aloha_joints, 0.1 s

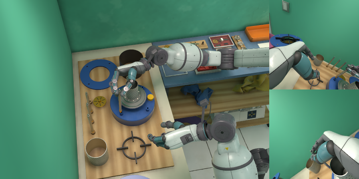R joints 57 37 -14 96 71 -40 56, 875 -232 1050, 31 92 -25, 95 -32 0, 5, tips 21 46 153, 31 70 155, 5 72 154. L joints 67 20 -39 126 7 -95 104, 734 -14 1078, 49 -59 -64, -77 -64 0, 31, tips 21 -23 153, 22 -94 155, 9 -55 93. Torso joints 441. Base. Camera 852 490 2049, -3 -59 -81, -100 7 -1
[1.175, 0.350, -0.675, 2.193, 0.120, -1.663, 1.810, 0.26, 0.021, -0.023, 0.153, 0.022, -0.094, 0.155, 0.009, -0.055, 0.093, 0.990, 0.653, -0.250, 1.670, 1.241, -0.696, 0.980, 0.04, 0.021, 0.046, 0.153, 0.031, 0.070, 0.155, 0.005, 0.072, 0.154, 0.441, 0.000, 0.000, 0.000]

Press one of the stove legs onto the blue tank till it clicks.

[1.175, 0.351, -0.675, 2.193, 0.119, -1.663, 1.811, 0.26, 0.021, -0.022, 0.153, 0.022, -0.094, 0.155, 0.009, -0.055, 0.093, 0.991, 0.653, -0.251, 1.668, 1.247, -0.697, 0.973, 0.00, 0.024, 0.066, 0.146, 0.030, 0.057, 0.150, 0.006, 0.067, 0.152, 0.441, 0.000, 0.000, 0.000]
